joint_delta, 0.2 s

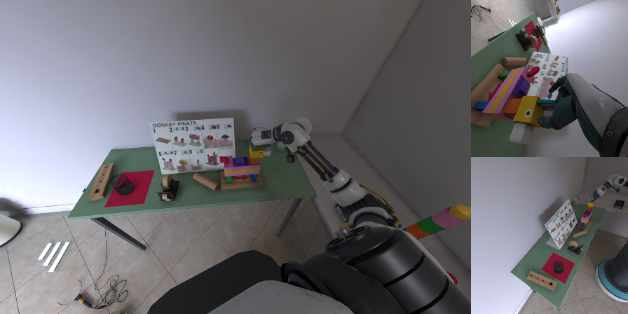R joints 9 50 113 69 -61 -58, 512 -348 286, 54 -13 -83, 40 91 12, 40, tips 15 9 124, 16 84 125, 7 44 74, -10 40 65, -22 40 59. Torso joints 445. Base. Head -25 46. Camera 64 -39 769, 63 -29 -72, -42 -91 0

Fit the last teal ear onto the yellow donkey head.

R504507505504498508499t500500500i500500500m500500500r500500501l501499501 B500500500
